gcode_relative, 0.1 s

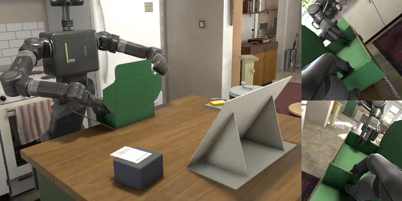R 449 -115 41, -18 25 -95, 6 97 25, 1, tips 14 39 125, 24 55 126, 6 56 125, -10 43 56, -22 42 51. L 457 127 45, 3 -17 -99, 0 99 -17, 17, tips 15 -28 124, 24 -60 126, 6 -60 126, -10 -40 62, -22 -39 59. Base. Camera 1648 -891 521, -71 64 -28, 68 73 -4

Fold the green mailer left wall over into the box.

T1 G91 G1 X0.0 Y0.0 Z0.0 A0.0 B0.0 C0.0 S5.2
T1 M100 (thumb) -0.2 -3.0 0.1
T1 M100 (index) 0.2 2.8 0.1
T1 M100 (middle) 0.1 3.1 0.3
T2 G91 G1 X0.0 Y0.0 Z0.0 A0.1 B-0.1 C0.0 S3.3
T2 M100 (thumb) 0.9 -11.1 -3.6
T2 M100 (index) -1.3 2.4 -2.3
T2 M100 (middle) -0.8 5.0 -2.2
T2 M100 (ring) 0.2 -0.2 -2.4
T2 M100 (little) 0.3 -0.5 -1.1
